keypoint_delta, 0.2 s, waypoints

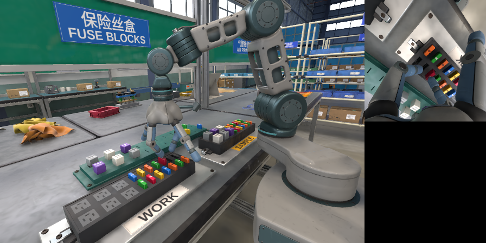R -60 241 502, 0 100 0, -68 0 -73, 24, tips 0 -21 157, 121 0 141, 0 22 157, -119 0 142. Base. Camera 326, -1 29 96, 100 4 0

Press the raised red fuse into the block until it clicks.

R499510500498499496505500503t500500500i502500498m500500500r495500496 B500500500
